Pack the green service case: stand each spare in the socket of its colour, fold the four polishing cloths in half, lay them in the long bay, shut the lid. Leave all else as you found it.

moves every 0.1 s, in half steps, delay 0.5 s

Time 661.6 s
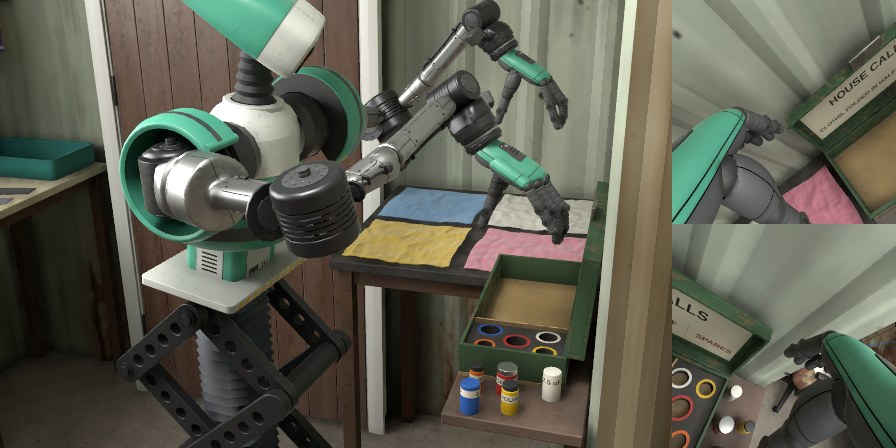C520 R569608534500600500589500455096t515488623i521606624m504606625r487607622l472604602e495579480 L594591636500600500410500544096t515512623i521394624m504394625r487393622l472396602e528599691

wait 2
Ri501500500r500489501l500498501
Ri502500500m501500500r500458494l502476507
Rm502500500r502437467l506446496
Rm502500500r503451448l507440468
Ri501500500l505463455
Rl501490466
hold
Ri500498501r500501495l500501494
R498504499t500506501i500491501m500494500 L496498507500498500500
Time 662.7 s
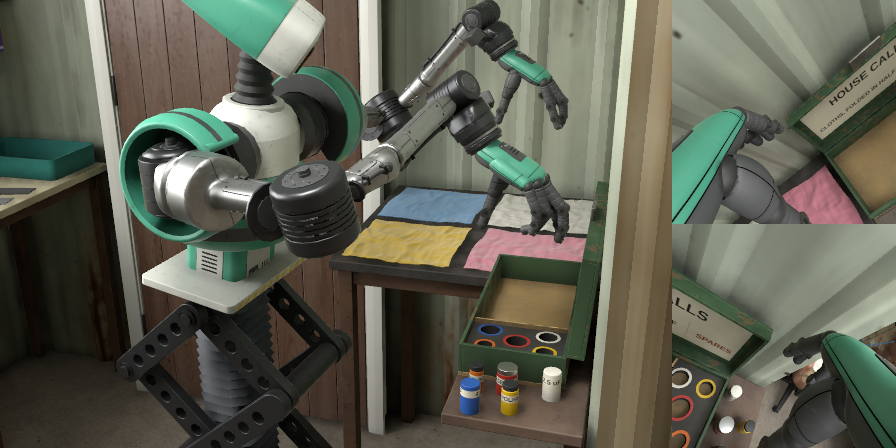C520 R569608534500600500589500455096t515488623i523605624m505606625r489549601l476561605e495579480 L594591636500600500410500544096t515512623i521394624m504394625r487393622l472396602e528599691

R493512496500502500500t500511501i500486501m500488500 L490496519500494502500
R488524491500506500500t500512501i500488500m500488500 L483492533501488504500
R485532487500508500500t500513500i500490500m500488500 L478490546501484504500
R482540484500510500500t500512500i500496500m500488500 L473488558501482506500e490520500
R478546485500510500500t500506500i500496500m500495500 L468486567502478508500e481508508
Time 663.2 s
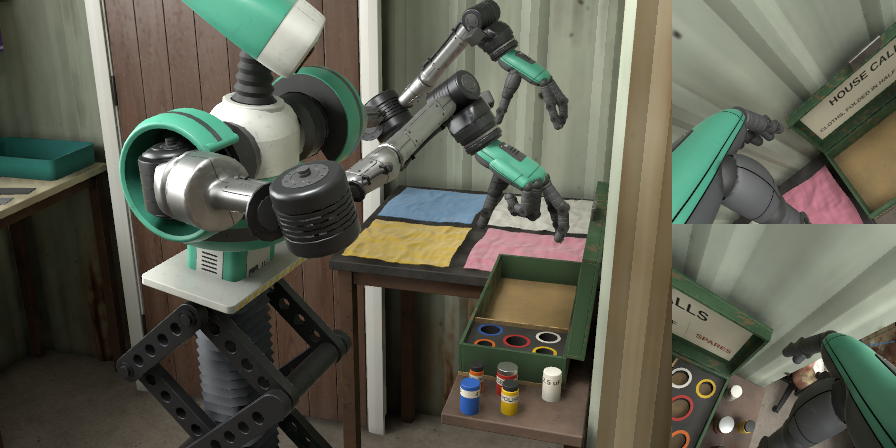C520 R569608534500600500589500455096t515488623i524604625m506606625r490540568l478538561e495579480 L593591636500600500410500544096t515512623i521394624m504394625r487393622l472396602e528599691

R475550481500512500500t500505500i500496500m500495500 L467484571502476508500e477498514
R475550481500512500500t500501500i500501500m500499500 L466484572502476508500e471494517
R477548481500512500500t500507500i500498500m500496500r500500499l500501499 L466486572502478508500e464486521
R477548483500512500500t500501500m500498500r499500500l500501500 L467486571502478508500e453476527
R477550483500512500500t500505500i500497500m500497500r500500499l500500499 L467486571502476508500e447470529
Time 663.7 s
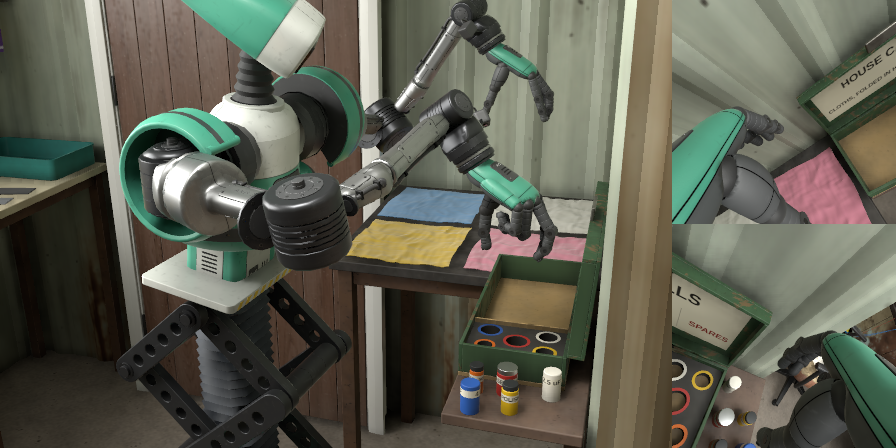C520 R565616531500600500586500449064t515507624i524587626m506586625r490540566l479539560e492582477 L588589647496600500405496532096t515512623i521394624m504394625r487393622l472396602e527604691

R477550483500512500500t500498500m501500500r500500501l501500500 L467484571502476508500e445466527
R477548481500510500500m500501500 L467484571502478508500e446466523
R477550481500510500500m500501500 L465484570502478508500e447468519
R477550481500512500500 L466484572502476508500e446470517
R475550481500512500500e489514496 L466484572502476508500e446466515
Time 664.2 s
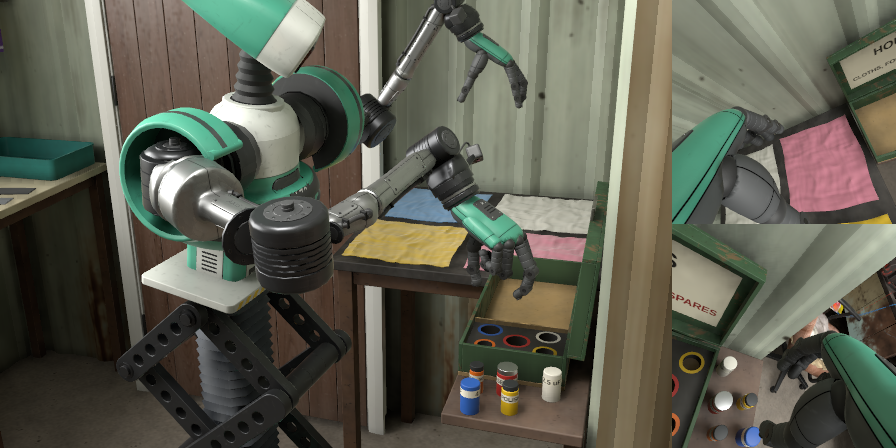C520 R559629526500600500580500441056t515512624i524584626m506583625r490540566l478539559e487588473 L579586666490599499401490512096t515512623i521394624m504394625r487393622l472396602e518602696

R477548483499510502500e486526493 L470488565502478508500e453472509
R484534485500508500500 L476488555501482506500e466476506
R487528489500508500500 L481492541501486504500e470484503
R490520492e493510497 L485496530500490502500e480490503
R493514496e498506500 L492500518e492498502
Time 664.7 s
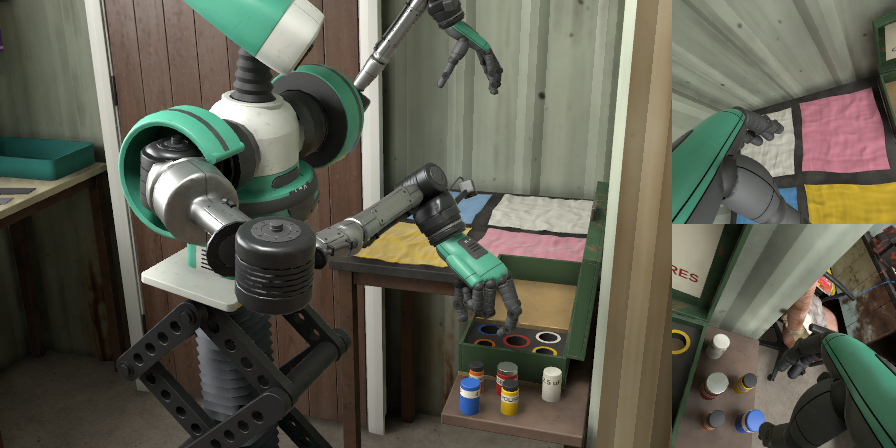C520 R553642521500600500574500432057t515511624i524583626m506583625r490540567l479539559e482593470 L570582685483599497402483490096t515512623i521394624m504394625r487393622l472396602e504594701

R500500498r500500499e499494502
R498506500500502500500
hold
R500498500
hold
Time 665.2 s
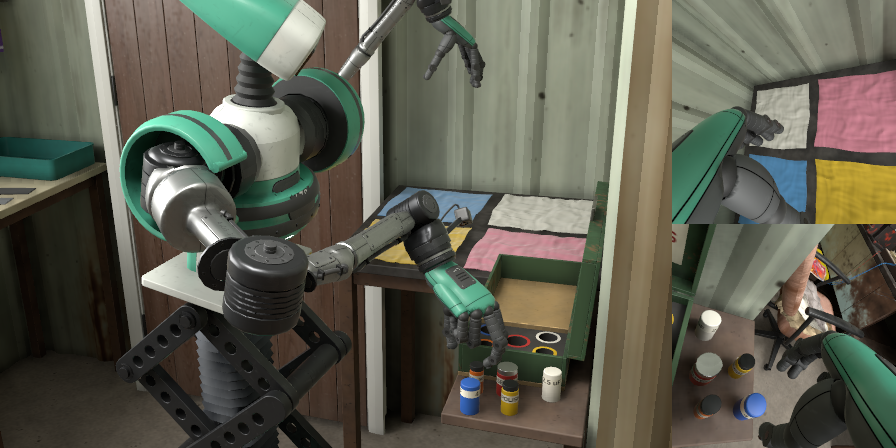C520 R549650518500600500569500428057t515511624i524583626m506583625r490540567l479539559e479599469 L564579696480598494405480477096t515512623i521394624m504394625r487393622l472396602e495589703

hold
R500506500t500503500i500497500m500497500
R500512500t500505500i500496500m500495500
R500522500i500496500
R500528500t500507499i500497499m500497499
R498534500t500501500i500499500m500499500
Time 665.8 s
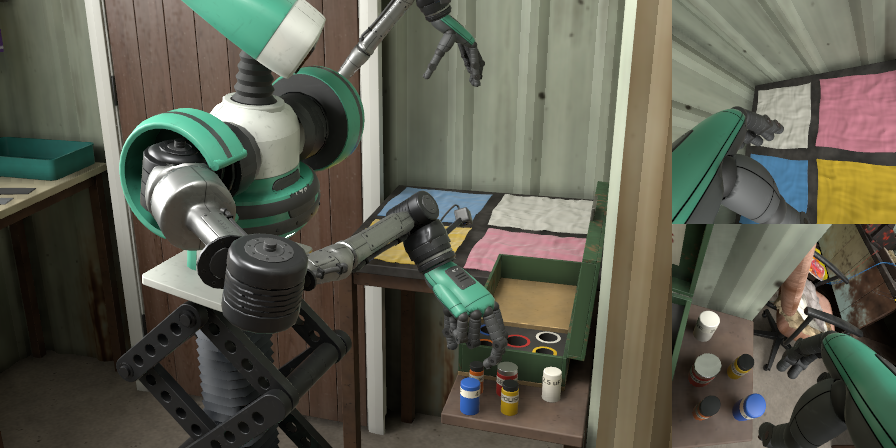C520 R549651518500600500569500428057t515511624i524583626m506583625r490540566l479539559e479598469 L564580697480598495405480477096t515512623i521394624m504394625r487393622l472396602e494588703

R499536502
R499538502
R500538500
R500534500
R500528500
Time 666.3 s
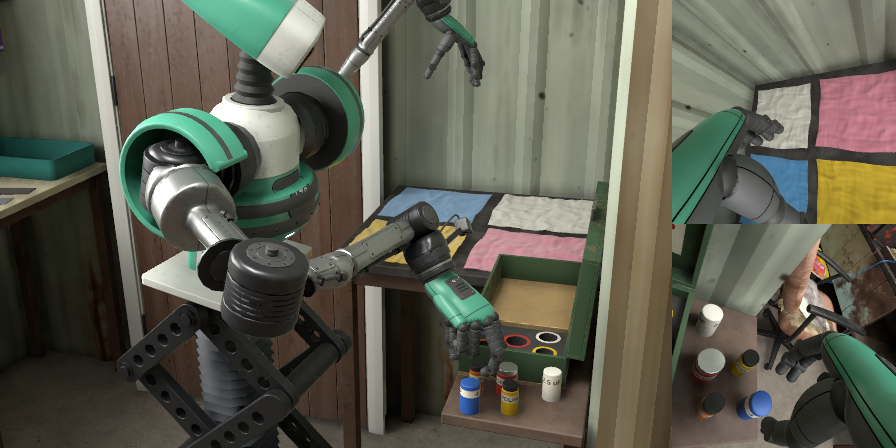C520 R549655518500600500569500428045t515517624i523578625m506578625r490540566l479539559e479600469 L564580697480598495405480477096t515512623i521394624m504394625r487393622l472396602e494589703

R500518500
R498512500
R498506500
hold
hold
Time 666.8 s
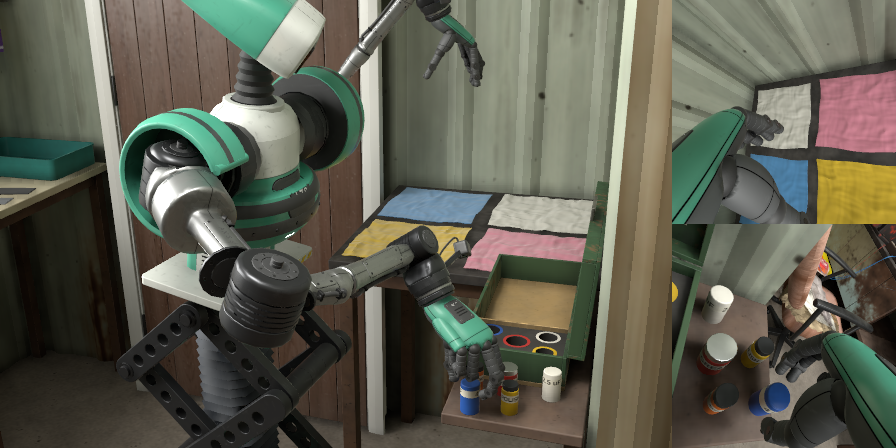C520 R549665518500600500569500428047t515516624i524578626m506578625r490540566l479539559e479604470 L564580697480598495405480477096t515512623i521394624m504394625r487393622l472396602e494589703

Rt500502500i500497500m500497500
Rt500505500i500494500m500495500
Rm500495500
Rt500504500i500494500m500495500
Rt500504500i500494500m500495500
Rt500504500i500494500m500495500
Rt500504500i500494500m500495500
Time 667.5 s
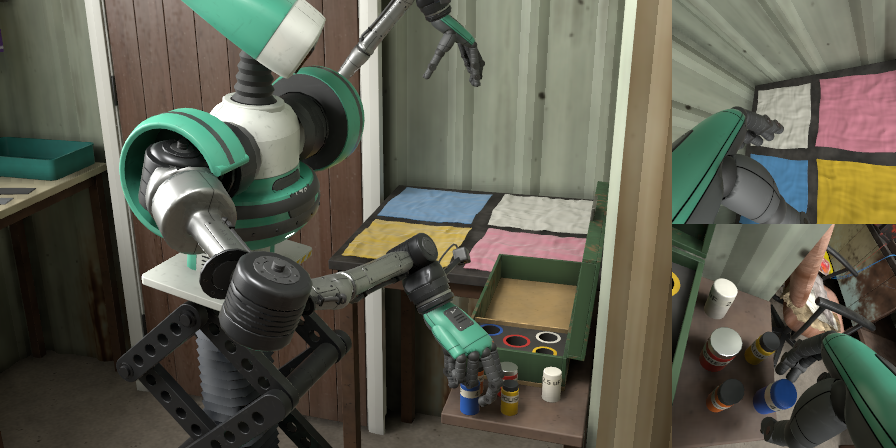C520 R549667518500600500569500428046t515516624i523577626m506577625r490540566l479539559e479605471 L564580697480598495405480477096t515512623i521394624m504394625r487393622l472396602e494589703

Rt500504500i500494500m500495500
Rt500505500i500494500m500495500
Rt500500499i500499500m500495500
Rt500505499i500496499m500498499
Rt501513497i499493498m500496498r500500498l500500498
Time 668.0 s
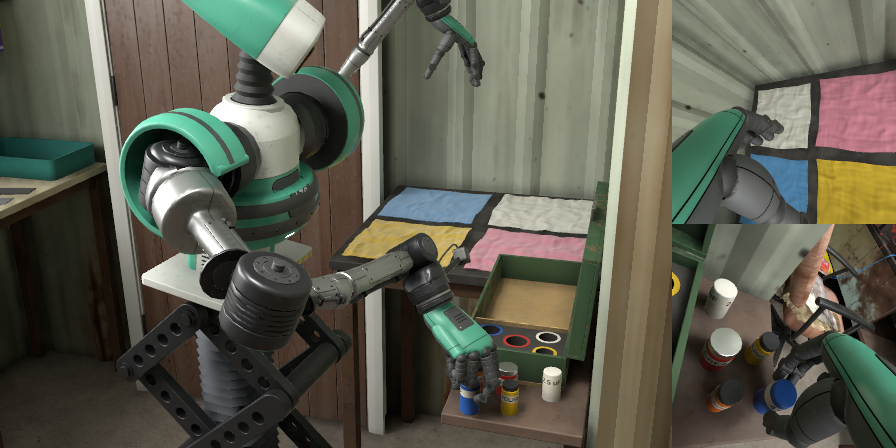C520 R549667518500600500569500428030t515523624i524568626m506568625r490540566l479539559e479605471 L564580697480598495405480477096t515512623i521394624m504394625r487393622l472396602e494589703

Rt501518496i499491497m500495497r500500497
Rm500494497r500500497l500500497
Rt502517496i498491497m500493497r500500497
Rr500500497l501501498
Rt502518495i498491497r500500497l501501498
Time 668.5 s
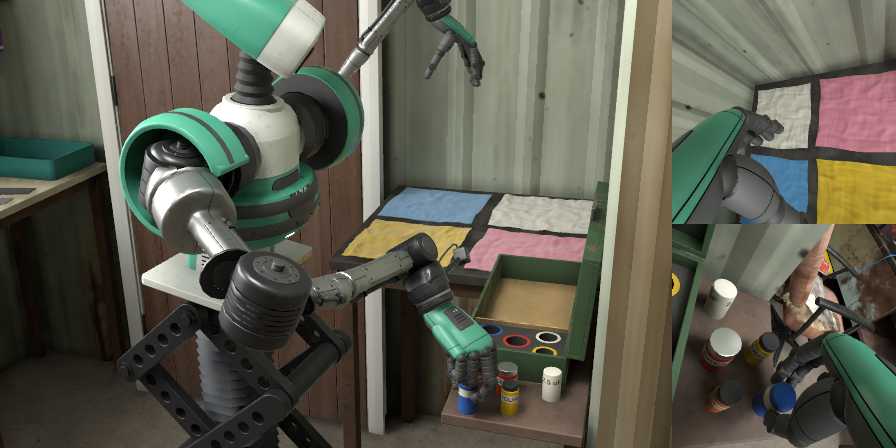C520 R549667518500600500569500428025t515523624i524563626m506563626r490540566l479539559e479605471 L564580697480598495405480477096t515512623i521394624m504394625r487393622l472396602e494589703

hold
Rm499492497r500501497l500500498
R500498500t503518495i498490497l500500498
R500488500t503519495r500501497l500500498
R500474500l500501498
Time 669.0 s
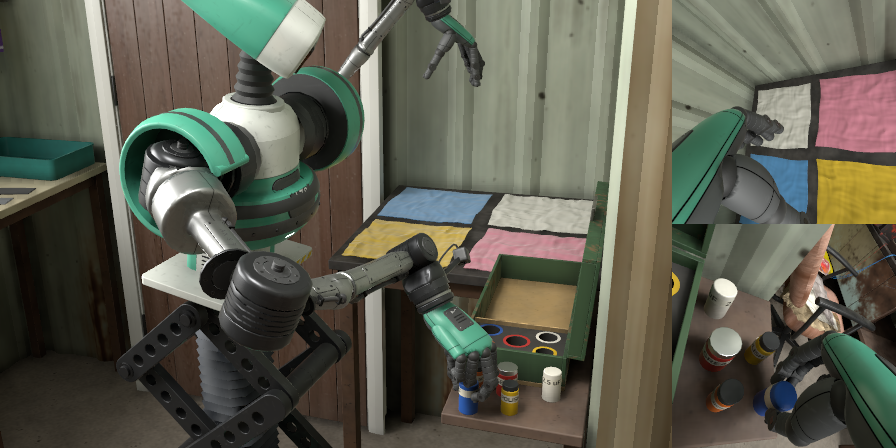C520 R549667518500600500569500428022t515525624i524563626m507563625r490540562l479540556e479605471 L564580697480598495405480477096t515512623i521394624m504394625r487393622l472396602e494589703

R500456500
R500442500t502519495i499489497r499501499
R502434501
R504434507500500502500
R507446523500502502500
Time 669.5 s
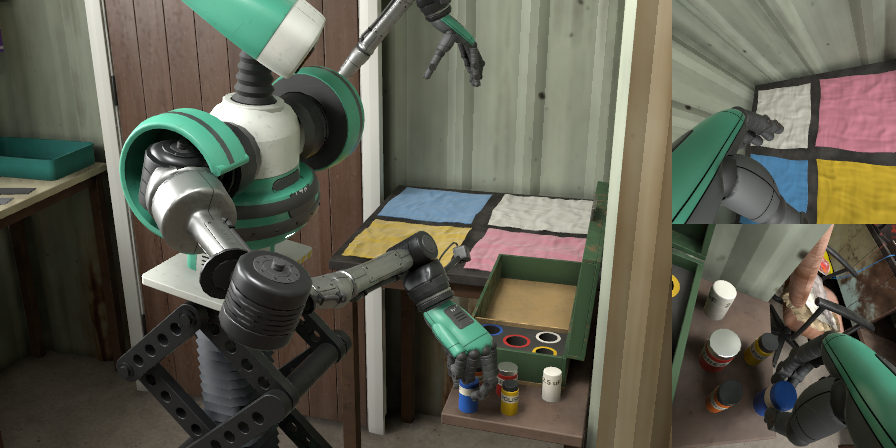C520 R549666518500600500569500428022t515526624i524563626m506563625r490541557l479541552e479605470 L564580697480598495405480477096t515512623i521394624m504394625r487393622l472396602e494589703

R514464540500504502500
R520484557500506500500e556484538
R524494568500508500500e566470546
R525498572500508500500e571458555
R525500572500508500500e566460561
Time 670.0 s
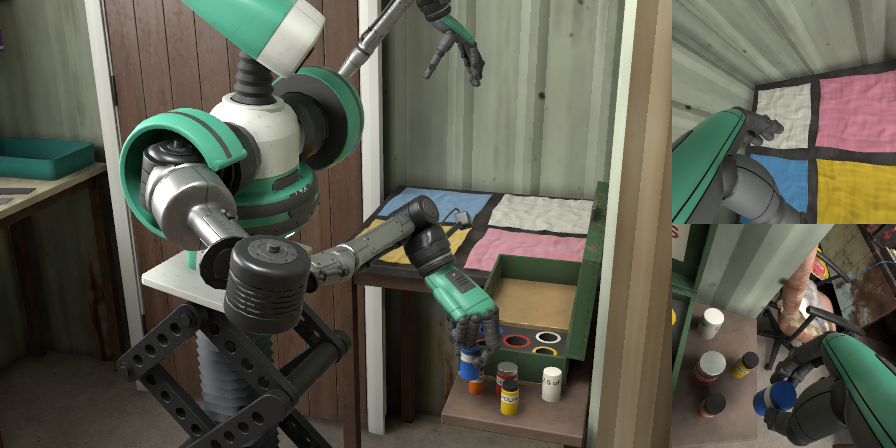C520 R550651519500600500569500427022t515526624i524563626m506563625r490542556l478541551e480599469 L564580697480598495405480477096t515512623i521394624m504394625r487393622l472396602e494588703

R525498570500508500500e556484563
R523498571500508500500e548508565
R523498571502508500500e542516566
R525498572502508500500e539510569
R525500570500508500500e535508572
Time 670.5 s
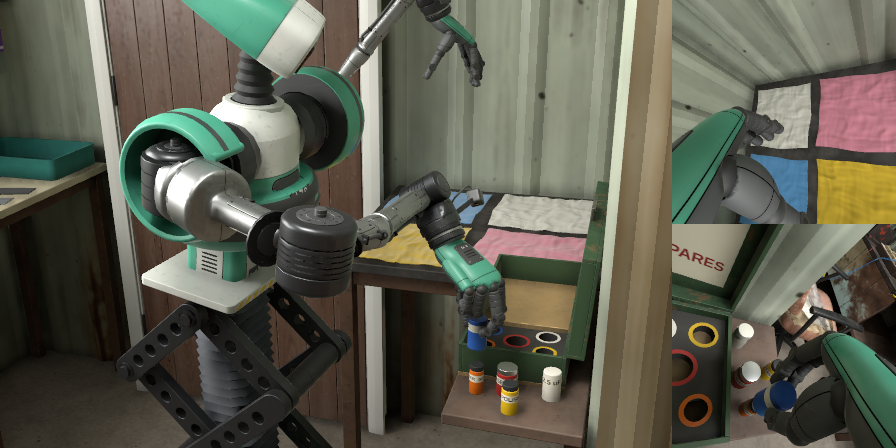C520 R555648535500600500564500423022t515526624i524563626m506563625r490542556l478541551e494593480 L564580697480598495405480477096t515512623i521394624m504394625r487393622l472396602e494589703

R521504565500506500500
R515514548500504498500
R509522529
R505524511500502500500
R501520504
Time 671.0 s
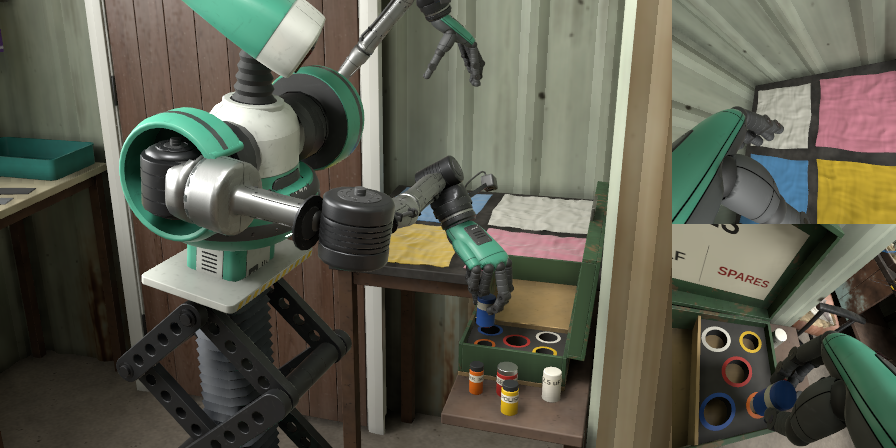C520 R562648554499600501558501419022t515526624i524563626m506563625r490542556l478541551e507592497 L564580697480598495405480477096t515512623i521394624m504394625r487393622l472396602e494588703

R500512500
hold
hold
hold
R500500498t501518495r500501500
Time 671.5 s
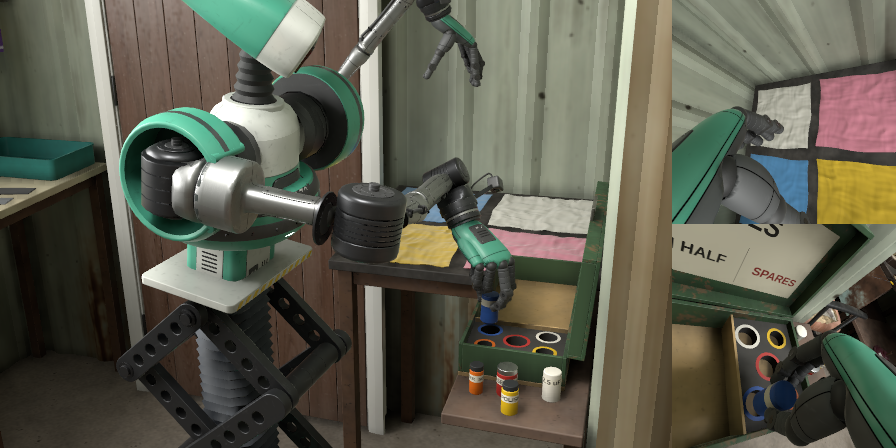C520 R565652563499600500555500417022t515526624i524563626m506563625r490542556l478541551e511595509 L564580697480598495405480477096t515512623i521394624m504394625r487393622l472396602e494588703

R500502498
R501504498501500498500
R501506498
R501506498
R500508498
R500510498
R500510500
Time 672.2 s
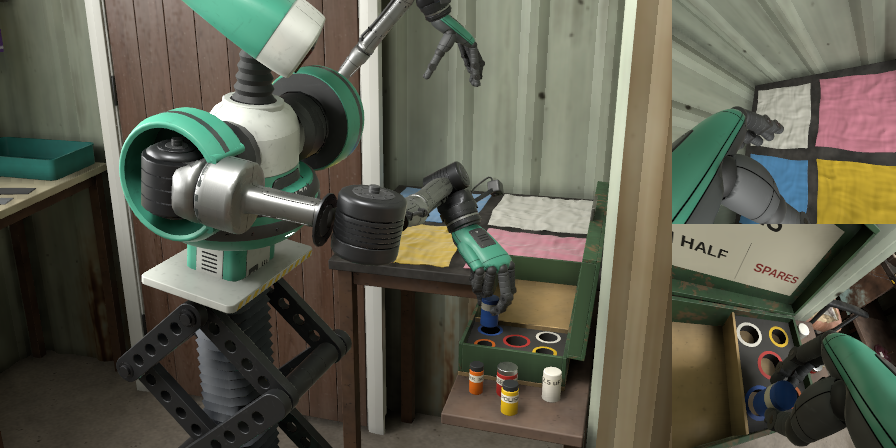C520 R565653563499600500556500417022t515526624i524563626m506563625r490542556l478541551e511596509 L564580697480598495405480477096t515512623i521394624m504394625r487393622l472396602e494588703

R500510500
R500510500
R500510500i497489496
R500510500
R500510500
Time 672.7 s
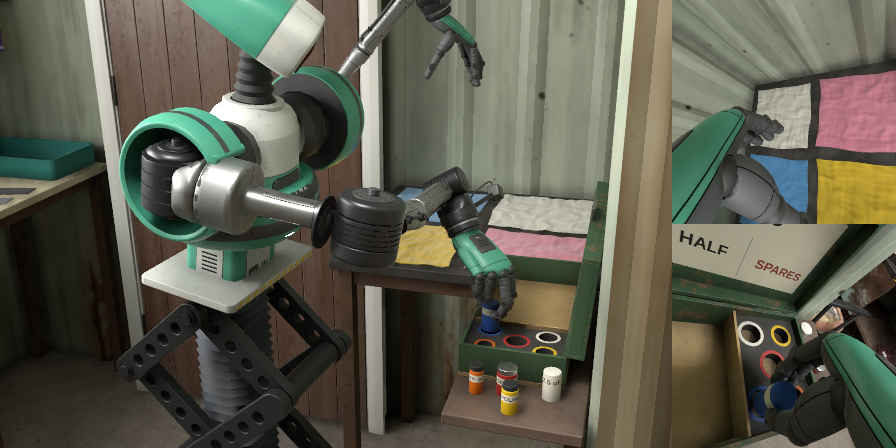C520 R565655562500600501555500417022t515526624i524563626m506563625r490543556l478541551e511596508 L564580697480598495405480477096t515512623i521394624m504394625r487393622l472396602e494588703

R500510500e498518500
R500510500e496524501
R500510500e494524501
R500508498e496516501
R500510498
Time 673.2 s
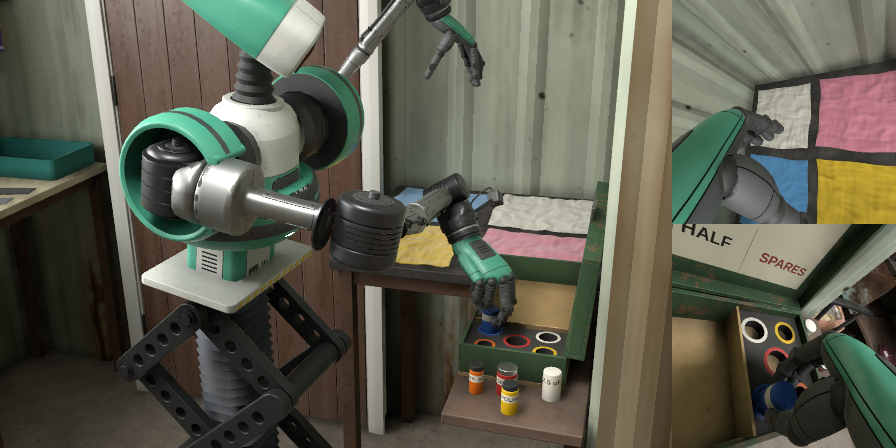C520 R565659562500600501556500417022t515526624i523563626m506563625r490543556l478541551e511598509 L564580697480598495405480477096t515512623i521394624m504394625r487393622l472396602e494588703

R500498500t502519495m501493498
hold
hold
R498500500
hold
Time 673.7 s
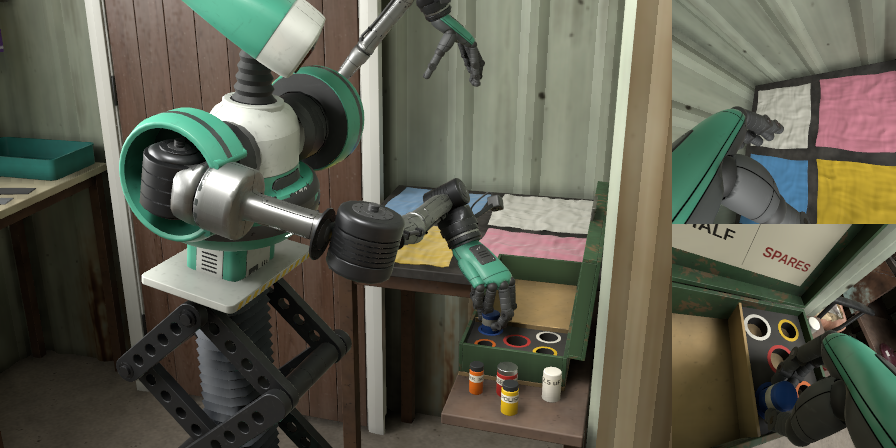C520 R565660562500600501556500417022t515526624i523563626m506563625r490543556l478541551e510602509 L564579697480598495405480477096t515512623i521394624m504394625r487393622l472396602e494588703

hold
Rt501512497i499493498m500495498
Rt500503500i500498500m500499500
Rt500499500i500501500m500501500
Rt500499500i500501500m500502500
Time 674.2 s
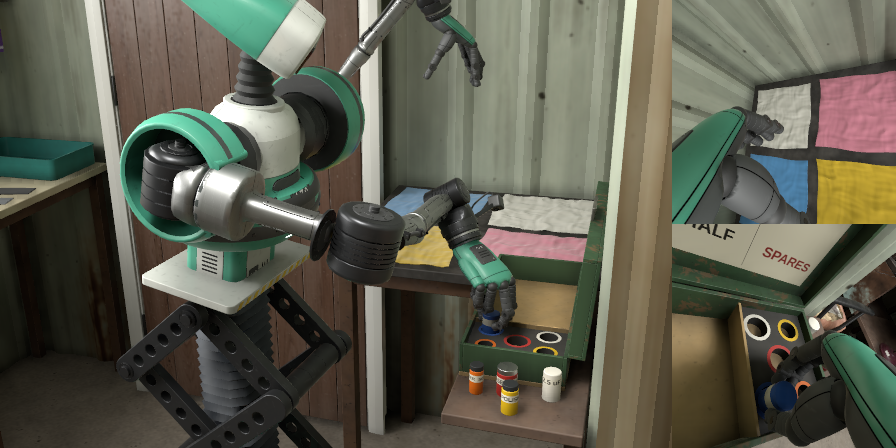C520 R565660562500600501555500417022t515526624i523563626m507563625r490543556l478541551e510602509 L564580697480598495405480477096t515512623i521394624m504394625r487393622l472396602e494589703

Rt500499500i499502500m500502500
Rt500498500i500502500m500502500
R500500498t500494500i500509500m500507500r500499502l500499501
Rm500508500r500499504l501497503
Rt501498500l500498505
Rt501501500r500499506l500499503
Rr500499505l500500502
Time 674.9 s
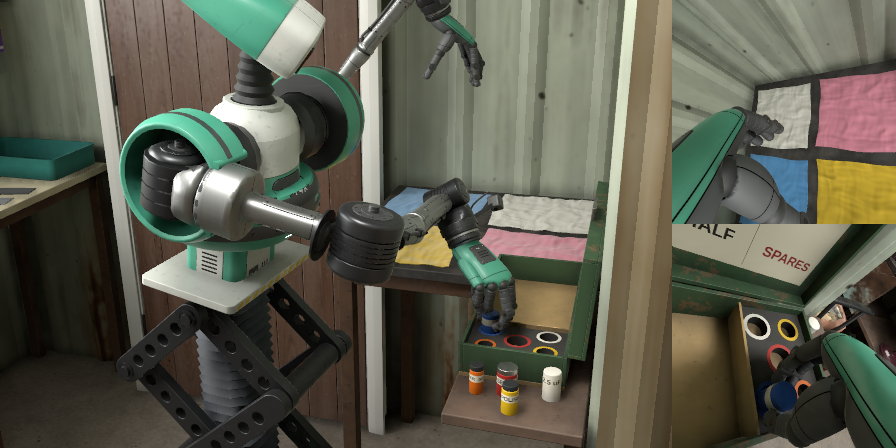C520 R565660562500600501556500417027t514523625i523565626m507566626r490543556l478541551e510602509 L564580697480598495405480477096t515512623i521394624m504394625r487393622l472396602e494589703

Rm499500500r500499505l501500502
Rr500500502
Rr500500501l501500502
Rl500500502
hold
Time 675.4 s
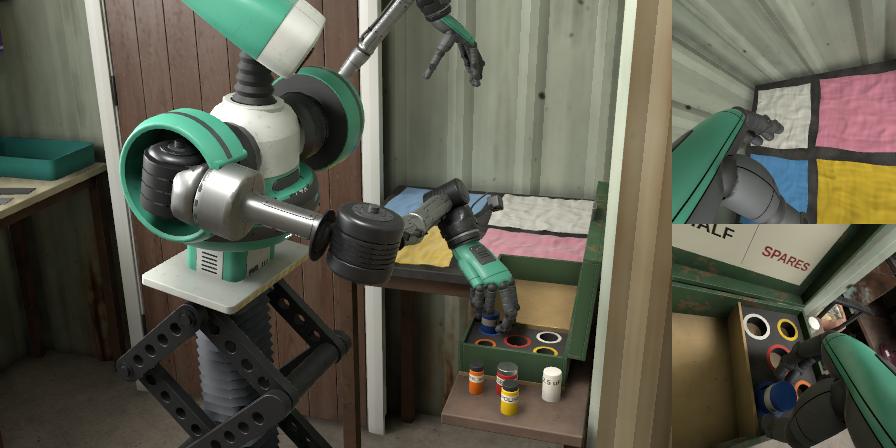C520 R565660562500600501556500417040t515519625i523574626m507574626r490541562l478539555e510602509 L564580697480598495405480477096t515512623i521394624m504394625r487393622l472396602e494589703

R500498500
R500492500l500500501
R500484500
R498476500
R498470500
R500470500
R500474500
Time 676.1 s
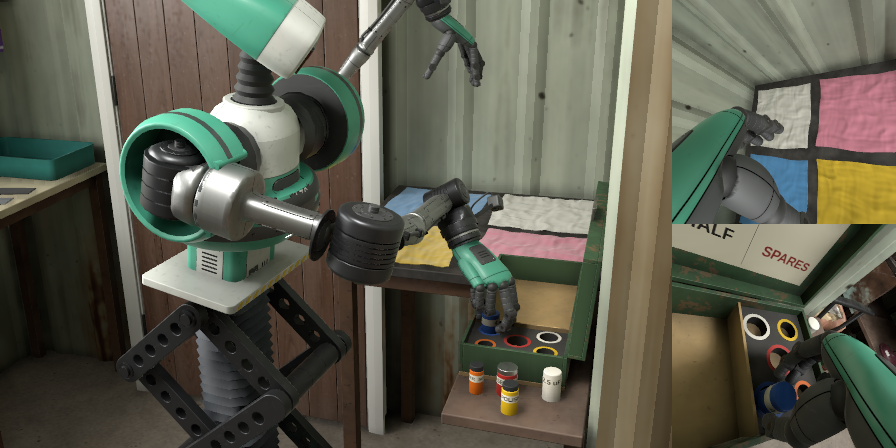C520 R565660562500600501556500417039t515520625i523574626m506574626r490540566l479539559e510602509 L564580697480598495405480477096t515512623i521394624m504394625r487393622l472396602e494589703

R500480500
R500486500
hold
hold
hold
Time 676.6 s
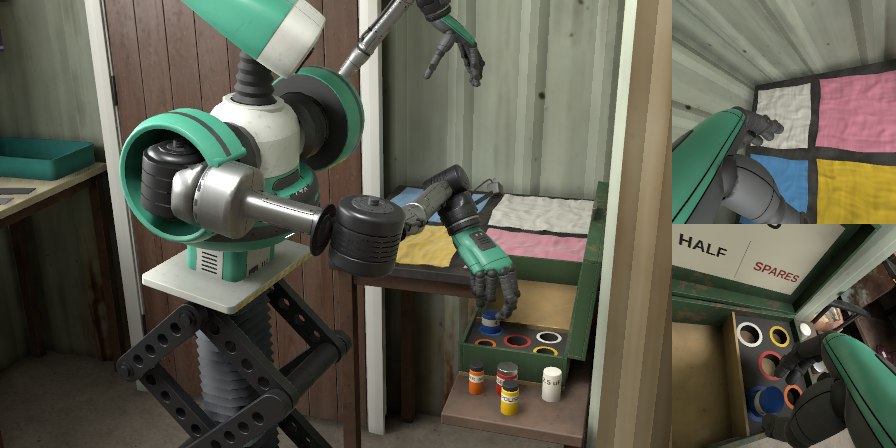C520 R565654562501600501555500417039t515520625i523574626m506574626r490540566l478539560e511599508 L564580697480598495405480477096t515512623i521394624m504394625r487393622l472396602e494589703

R500498490
R499498478e495482481
R498498464500498500500e493470469
R497498453
R497496445498498500500
R498496439498498500500
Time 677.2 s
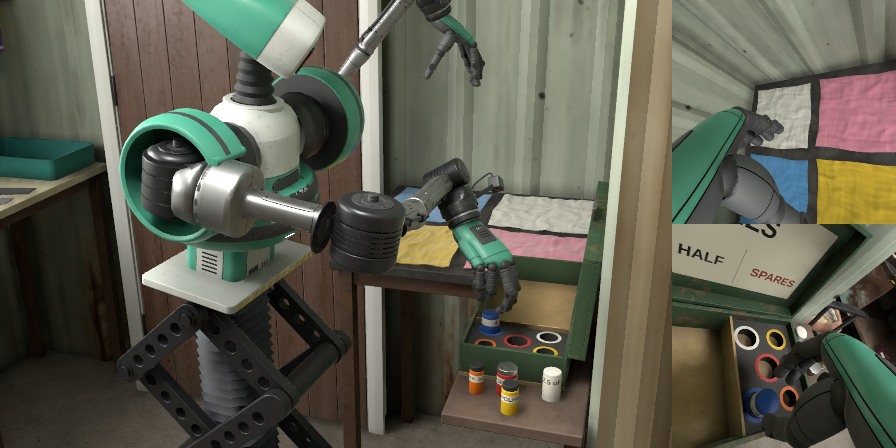C520 R565651562500600501556500417039t515520625i523574626m506574626r490540566l478539560e511598508 L564580697480598495405480477096t515512623i521394624m504394625r487393622l472396602e494589703

R497496437498498500500
R497498437500496500500
R497500437500496500500
R497504437500496500500
R500506438
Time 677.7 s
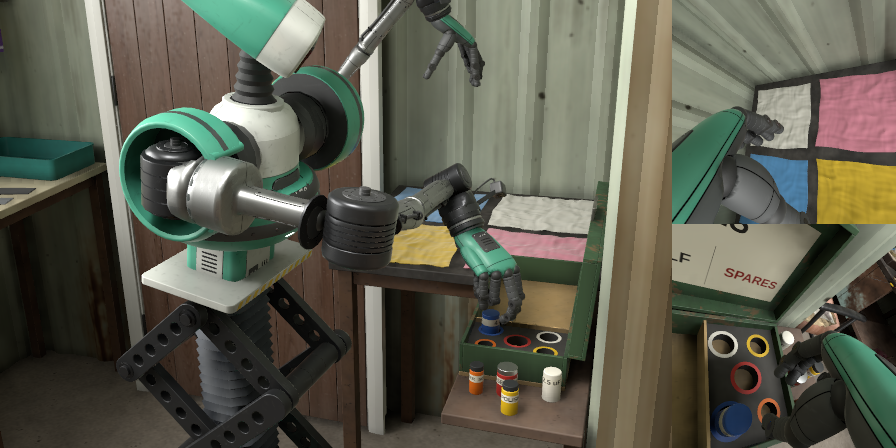C520 R565651551500600500557500418039t515520625i523574626m506574626r490540566l478539560e508593500 L564580697480598495405480477096t515512623i521394624m504394625r487393622l472396602e494588703

R500506438500496500500
R500508438
R498508439500496500500
R499514445500496500500
R499520453
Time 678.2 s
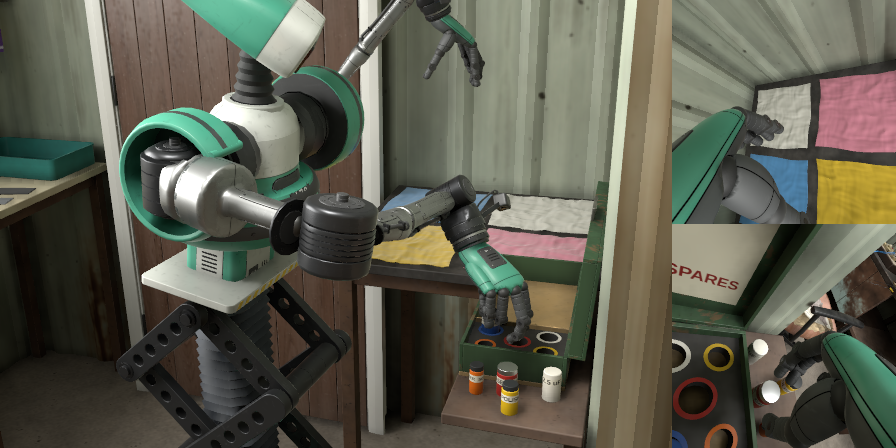C520 R564651535500600500559500419039t515520625i523574626m506574626r490540566l478539560e501591487 L564580697480598495405480477096t515512623i521394624m504394625r487393622l472396602e494588703

R499538471500498500500
R499550488
R500552498
R500544500
R500532500
